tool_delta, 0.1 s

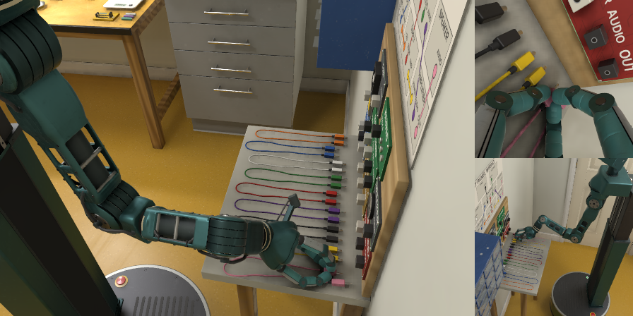R 133 728 426, 83 53 -19, 7 -43 -90, 6, tips 0 -14 152, 6 3 149, -12 7 152. Camera 746, -4 69 72, 100 6 0

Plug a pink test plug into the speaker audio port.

R500499498501500500494t500504498i499500500m506496497
